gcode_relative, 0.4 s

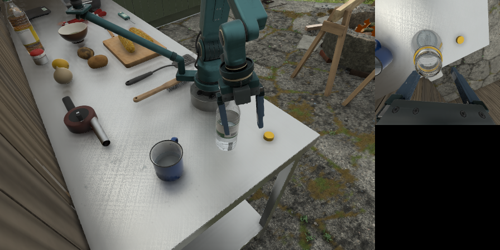R 259 108 135, 7 19 -98, -24 96 16, 72. Camera 670 66 565, -67 -16 -72, -17 98 -7

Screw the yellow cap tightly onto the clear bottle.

G91 G1 X-41.5 Y54.3 Z-33.3 A-5.9 B-0.2 C27.6 S52.1
